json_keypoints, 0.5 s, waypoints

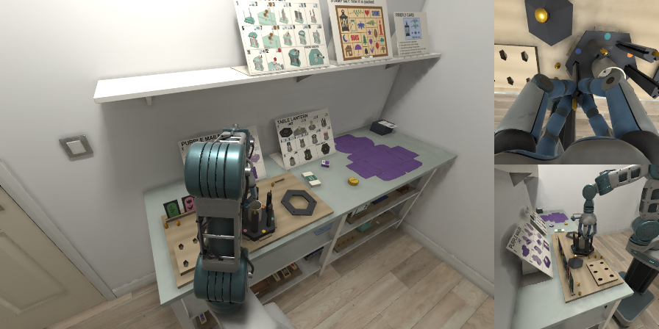R 452 -225 177, 0 0 -100, -81 -59 0, 14, tips 0 -14 157, 17 0 157, 0 19 157, -16 0 157. Base. Camera 8 107 752, 63 -52 -58, -64 -77 0
{"arm": {"points": [451.9, -225.2, 297.1, 465.3, -215.3, 177.0, 438.1, -235.3, 177.1], "thumb": [0.0, -13.7, 156.5], "index": [16.7, 0.0, 156.6], "middle": [0.0, 19.0, 156.8], "ring": [-16.1, 0.0, 156.6]}, "base": [0.0, 0.0, 0.000]}

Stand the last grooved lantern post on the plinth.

{"arm": {"points": [452.5, -225.9, 285.5, 460.0, -220.1, 165.5, 444.1, -232.2, 165.5], "thumb": [0.0, 0.3, 149.5], "index": [-8.2, 3.0, 140.7], "middle": [1.0, -7.9, 139.9], "ring": [9.0, 3.0, 140.0]}, "base": [0.1, 0.0, 0.000]}
